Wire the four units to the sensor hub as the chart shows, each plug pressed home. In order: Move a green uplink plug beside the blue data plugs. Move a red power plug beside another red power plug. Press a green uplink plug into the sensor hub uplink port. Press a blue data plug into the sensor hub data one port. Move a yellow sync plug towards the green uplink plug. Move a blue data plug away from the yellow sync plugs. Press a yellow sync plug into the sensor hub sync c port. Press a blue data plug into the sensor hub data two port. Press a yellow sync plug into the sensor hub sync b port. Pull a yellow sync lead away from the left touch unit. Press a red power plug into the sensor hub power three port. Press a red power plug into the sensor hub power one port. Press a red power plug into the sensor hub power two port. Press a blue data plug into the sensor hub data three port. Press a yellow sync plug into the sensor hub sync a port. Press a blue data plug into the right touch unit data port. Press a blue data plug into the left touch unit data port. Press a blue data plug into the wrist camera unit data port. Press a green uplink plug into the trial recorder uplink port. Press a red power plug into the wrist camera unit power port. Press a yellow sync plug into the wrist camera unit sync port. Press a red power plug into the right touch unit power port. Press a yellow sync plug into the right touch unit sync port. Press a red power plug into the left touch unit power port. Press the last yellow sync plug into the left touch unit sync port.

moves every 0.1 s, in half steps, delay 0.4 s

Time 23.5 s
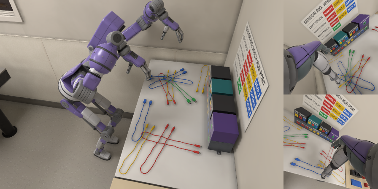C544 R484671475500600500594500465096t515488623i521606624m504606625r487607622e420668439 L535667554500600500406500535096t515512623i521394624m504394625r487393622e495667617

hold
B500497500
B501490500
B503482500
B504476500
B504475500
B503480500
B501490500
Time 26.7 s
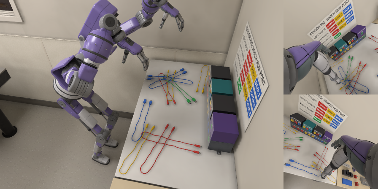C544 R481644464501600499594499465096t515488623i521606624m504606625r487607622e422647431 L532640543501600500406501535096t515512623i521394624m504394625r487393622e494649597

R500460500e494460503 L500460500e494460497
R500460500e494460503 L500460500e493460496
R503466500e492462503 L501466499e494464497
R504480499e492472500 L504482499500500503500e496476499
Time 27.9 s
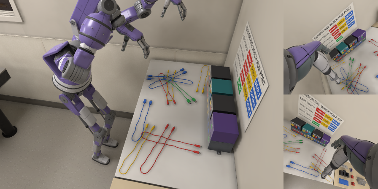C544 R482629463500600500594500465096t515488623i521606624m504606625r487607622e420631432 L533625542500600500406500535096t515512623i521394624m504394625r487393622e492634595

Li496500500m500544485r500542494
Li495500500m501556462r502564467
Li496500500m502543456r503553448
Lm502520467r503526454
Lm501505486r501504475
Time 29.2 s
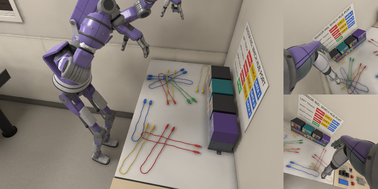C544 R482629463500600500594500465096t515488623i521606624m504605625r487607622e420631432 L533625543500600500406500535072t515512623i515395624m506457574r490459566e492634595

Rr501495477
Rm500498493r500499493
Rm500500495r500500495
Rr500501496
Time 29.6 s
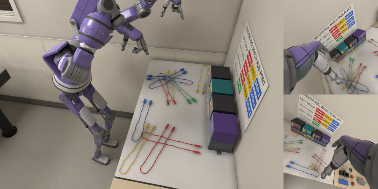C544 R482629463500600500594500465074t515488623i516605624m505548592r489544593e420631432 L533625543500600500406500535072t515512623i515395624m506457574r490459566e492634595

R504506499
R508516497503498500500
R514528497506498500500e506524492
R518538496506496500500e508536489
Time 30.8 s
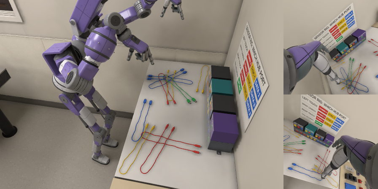C544 R489646462502600509595501469072t515488623i515605624m506543574r490540566e422648427 L533625543500600500406500535072t515512623i515395624m506457574r490459566e492633595

R501598496511500494500e467584490
R496594496511500494500e459580493
R490594499510500496500e453578496
R486586500510500496500e449568497
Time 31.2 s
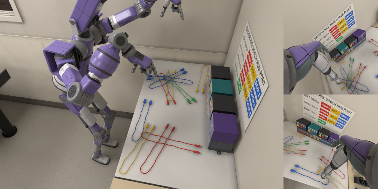C544 R493665461504598518596502471072t515488623i515605624m506543574r490540566e419666424 L533625542500600500406500535072t515512623i515395624m506457574r490459566e492634595

R480586500508502497500e446564500
R476576501507502496500e445556502
R473568504506502494500e443548503
R472564506504500496500e446540503
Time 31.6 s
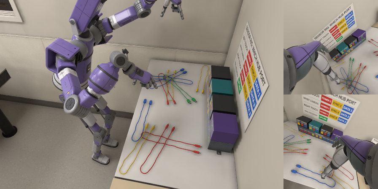C544 R492681461507597525596500471072t515488623i515605624m506543574r490540566e412678423 L533625543500600500406500535072t515512623i515395624m506457574r490459566e492634595

R473552504e451530504
R473546504501500499500e453524504
R476538504501500499500e459518504
R479532504501500499500e466514503
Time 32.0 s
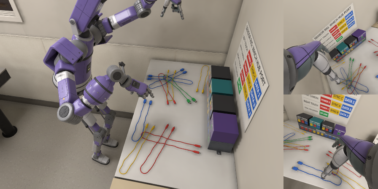C544 R487699462511595530595498470072t515488623i515605624m506543574r490540566e398692424 L533625543500600500406500535072t515512623i515395624m506457574r490459566e492634595

R482524504e472510503
R484518504e479508501
R492512503
R496506501
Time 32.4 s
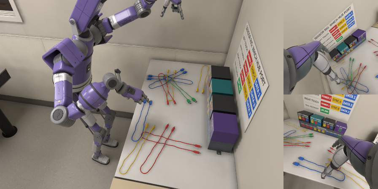C544 R482709463512594531596497470072t515488623i515605624m506543574r490540566e389696425 L533625543500600500406500535072t515512623i515395624m506457574r490459566e492634595

hold
hold
hold
L506524494499492501500t500495501i500510501e501506510
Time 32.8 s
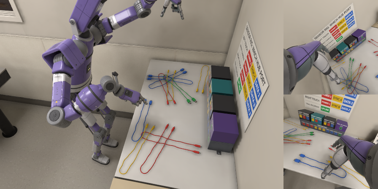C544 R479712464513594532595497470072t515488623i515605624m506543574r490540566e386697425 L533625543500600500406500535072t515512623i515395624m506457574r490459566e492634595

L513550487494482503500t500489501i500516500e501514524
L521582482492476503500t500489501i500516497e501524538
L525606477490476501500t500489500i500513489e500528545
L530620473490476501500t500490495i501513484e506540531
L531624472490476501500t500488488i501511487e511552514
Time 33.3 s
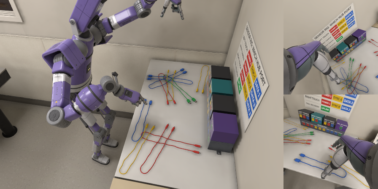C544 R479712464513594532595497470072t515488623i515605624m506543574r490540566e386697425 L534628542500600499405500532066t515510624i515400625m506457574r490459566e492635597

L532626470490476501500t501488483i501510493
L531622469490476501500t501490486i501509498
L530622470492476500500t501489492i501506499
L530626470490476499500t501489498i501504500
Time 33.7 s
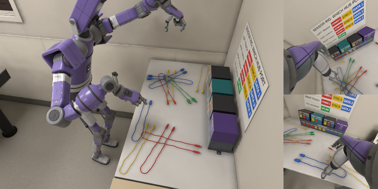C544 R479712464513594532595497470072t515488623i515605624m506543574r490540566e386696425 L538646537499600493401500516044t515497624i516419615m506457574r490459566e492640603

L531624469490476499500t499498499i500504499
L532622470490476499500t500493498i502511496m500500498r500500498
L532622470492476497500t500501500i500501500m500500501r500501500
L531622469492476497500t501499500m500500501
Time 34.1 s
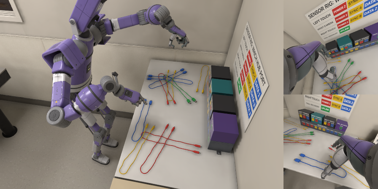C544 R479712464513594532595497470072t515488623i515605624m506543574r490540566e386697425 L545672531500599487400500499024t517482607i517430608m506457574r490459566e495653603

L531622469492474497500t501499501r500500501e499558459
L531624469490474496500e496556456
L531624472490474496500t500498500e493556451
L530622473492476494500e487558445
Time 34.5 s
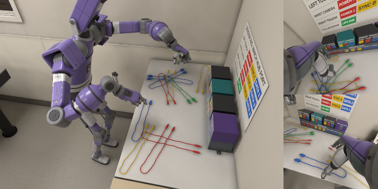C544 R479712464513594531595497470072t515488623i515605624m506543574r490540566e386697425 L552701523504598480402500480014t517475606i518437606m506457574r490460565e496670596

L524606476493478496500e486550446
L518588482493482496500e486540452
L511566489496486496500
L507542496497490497500
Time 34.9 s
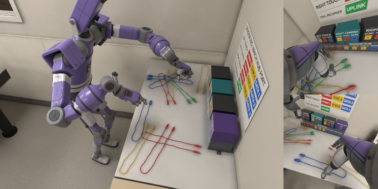C544 R479712464512594531595497470072t515488623i515605624m506543574r490540566e386697425 L559727517510596475408499462014t517474606i518433608m506457574r490460566e495682585

L503524497499494499500
hold
hold
hold
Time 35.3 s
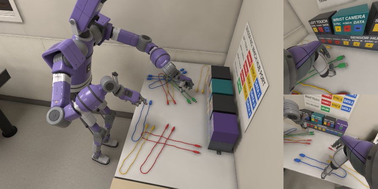C544 R479712464513594531595497470072t515488623i515605624m506543574r490540566e386697425 L562743513515595472412500452014t517474606i518433608m506457574r490460566e493688578

hold
L503510497500496500500
L501524493499490499500
L500538492499488499500
L500544492501490499500
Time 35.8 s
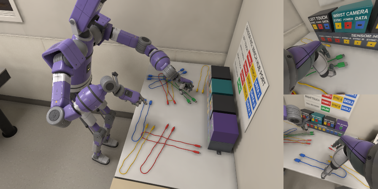C544 R479712464513594532595497470072t515488623i515605624m506543574r490540566e386697425 L563746513516595472414500450014t517474606i518433608m506457574r490460566e492689576

L501540496501494499500
L500532497
L500522500
L500514500
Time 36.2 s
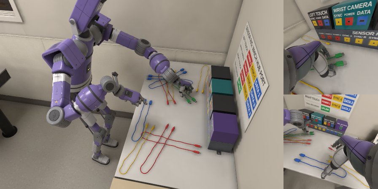C544 R479712464512594532595497470072t515488623i515605624m506543574r490540566e386697425 L563753512518595473417500444014t517474606i518433608m506457574r490460566e490692570

L503504494500504500500
L506502492500512500500
L507500484500522500500
L510500482500528500500i500499500
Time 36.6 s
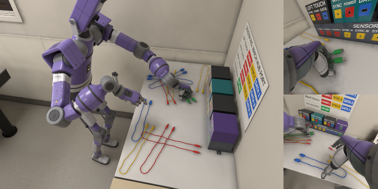C544 R479712464513594532595497470072t515488623i515605624m506543574r490540566e386697425 L563758511519595474418501443014t517474606i518433608m506457574r490460566e488694568

L511500480500530500500
L508502483499526499500
L506502489
L501502496500506500500
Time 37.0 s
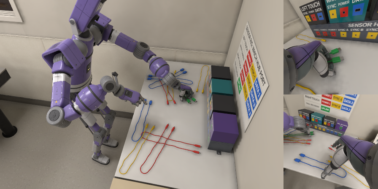C544 R479712464513594532595497470072t515488623i515605624m506543574r490540566e386697425 L565758508515595472411501455014t517474606i517433608m506457574r490460566e488694568

Li499500500
hold
hold
hold
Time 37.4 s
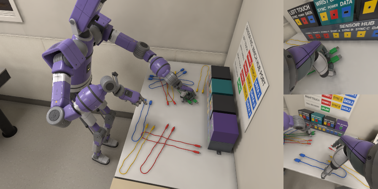C544 R479712464513594532595497470072t515488623i515605624m506543574r490540566e386697425 L566758506512595470406501466014t517474606i517432608m506457574r490460566e488694567

L501498499499498501500
L503494497499494501500
L504494490500486500500i500501500
L506498486500478500500
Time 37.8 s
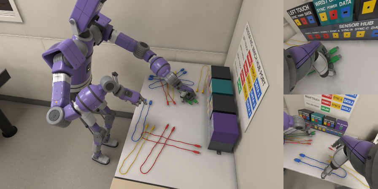C544 R479712464513594532595497470072t515488623i515605624m506543574r490540566e386697425 L566758506512595470406501466014t517474606i517432608m506457574r490460566e488694568

L504504487500482500500
L503506492500488500500
hold
L500506497
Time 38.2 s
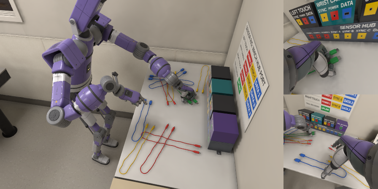C544 R479712464512594531595497470072t515488623i515605624m506543574r490540566e386697425 L567757504514594470409500457014t517474606i517433608m506457574r490460566e487693562

Li500500501
Li500499501
hold
Li500500501
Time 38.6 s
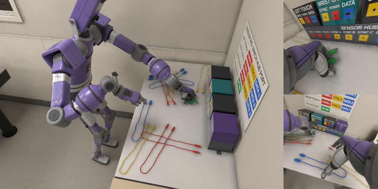C544 R479712464513594532595497470072t515488623i515605624m506543574r490540566e386697425 L567758503516594471412500453014t517474606i517433607m506457574r490460566e485692557

Lt500495500i500504501
hold
Li500505500
Li501505500
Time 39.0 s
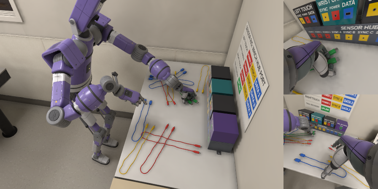C544 R479712464513594532595497470072t515488623i515605624m506543574r490540566e386697425 L567758503516594471412501452014t517474606i517433607m506457574r490460566e485692557

Lt500498500i501505500
Li501505500
Lt500498500i500506500
Lt501497498i501505497m500500499r500500499
